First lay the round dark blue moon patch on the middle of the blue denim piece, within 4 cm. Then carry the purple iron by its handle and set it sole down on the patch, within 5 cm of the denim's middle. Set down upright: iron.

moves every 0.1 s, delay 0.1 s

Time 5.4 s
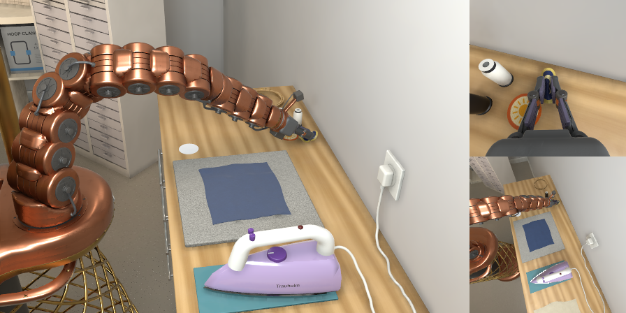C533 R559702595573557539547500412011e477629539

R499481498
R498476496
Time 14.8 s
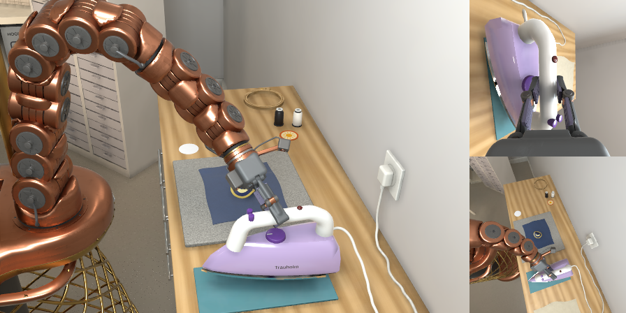C533 R524663450553561440510426434028e448583489

R492487542
R491489546e492494527
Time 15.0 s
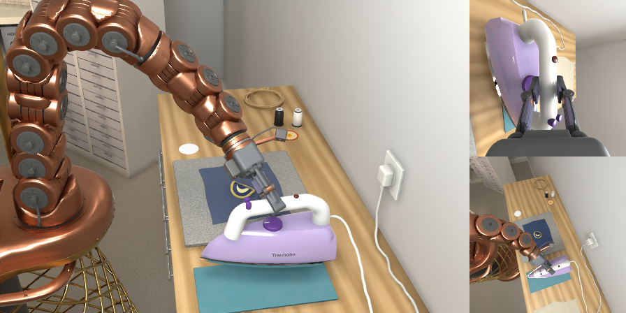C533 R523661455553561440510426434028e446582493

R491492550e493495531
R491495551e495497531
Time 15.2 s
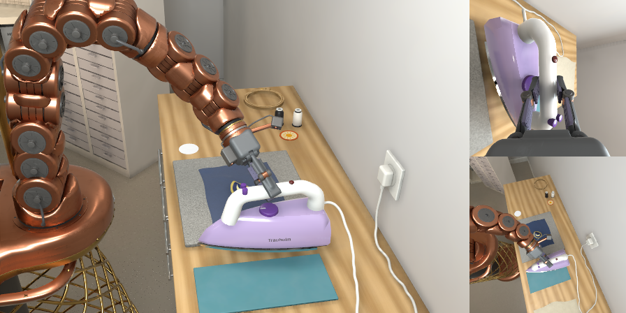C533 R521659467552561440510426433028e444580498

R491497551e497498531
R491498551e498499531
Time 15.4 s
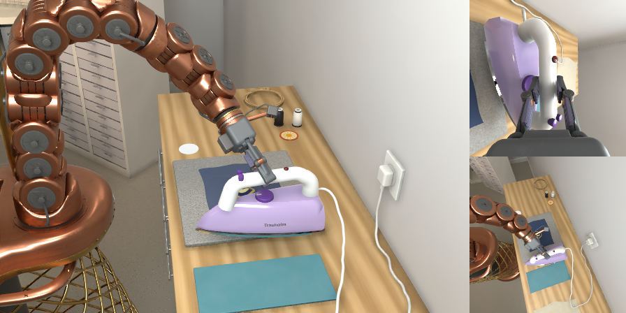C533 R519658477552561440510426434028e443580504

R490499551e498500532
R490500550e498501533
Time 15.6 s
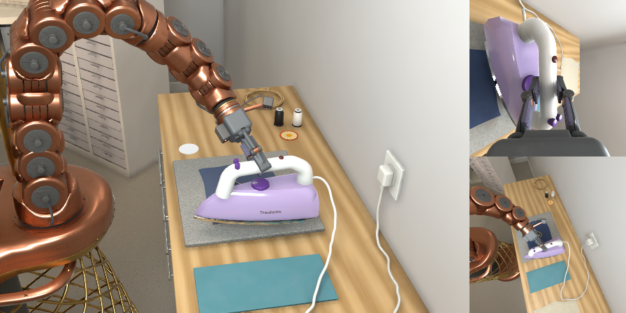C533 R517658488552561440510426434028e443579511

R491499550
R491501550
